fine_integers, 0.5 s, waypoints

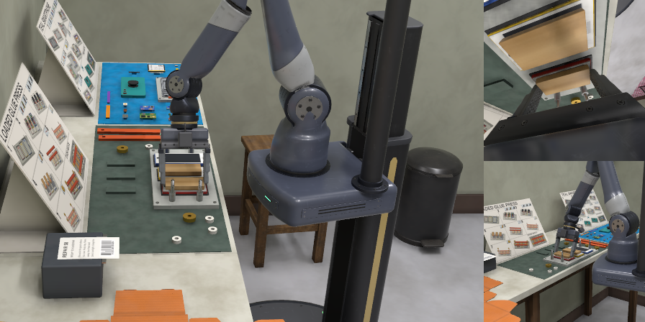R 360 2 39, 8 37 -93, -97 24 1, 91. Base. Camera 894 1560 900, -36 -82 -44, -93 37 7
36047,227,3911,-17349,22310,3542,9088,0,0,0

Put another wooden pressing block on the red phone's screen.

35952,191,3779,-17354,22262,3441,10188,-2,0,-2
